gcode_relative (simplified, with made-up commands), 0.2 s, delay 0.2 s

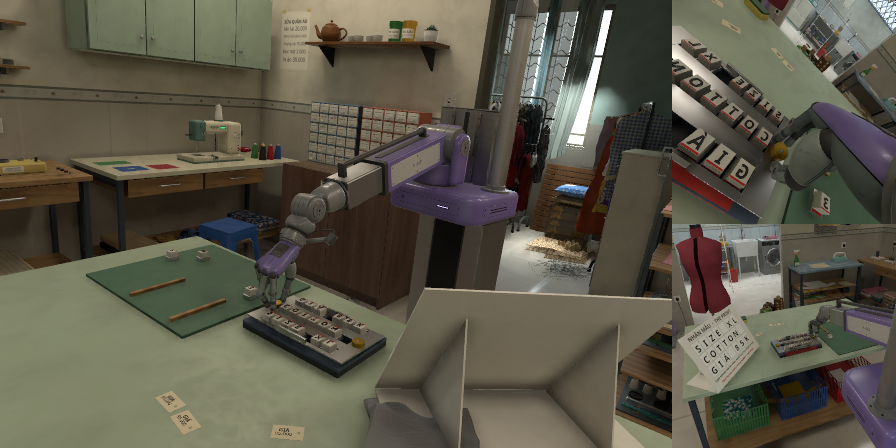R 743 80 47, -1 -1 -100, 99 17 -1, 29, tips 13 24 122, 24 68 123, 6 69 122, -8 28 67, -17 31 58. Base. Camera 1354 861 518, -68 -68 -27, -72 69 8

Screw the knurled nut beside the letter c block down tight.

G91 G1 X0.3 Y0.1 Z0.0 A0.0 B0.1 C3.4 S21.7
M100 (thumb) -0.2 2.7 1.0
M100 (middle) 0.0 -2.0 1.0
